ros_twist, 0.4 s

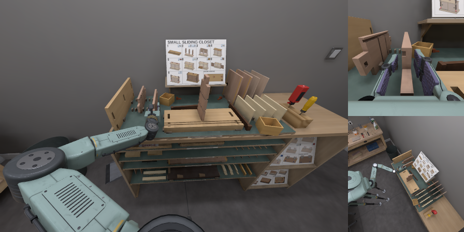R 905 89 90, 100 0 -5, 0 -100 -1, 40. Base. Camera 243 -5 509, 80 -4 -60, -6 -100 0

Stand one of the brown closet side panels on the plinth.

twist: {linear: {x: 0.001, y: 0.000, z: 0.000}, angular: {x: 0.00, y: 0.00, z: 0.00}}
gripper: {position: 0.000}
cmd_vel: {linear: {x: 0.000, y: 0.000}, angular: {z: 0.000}}
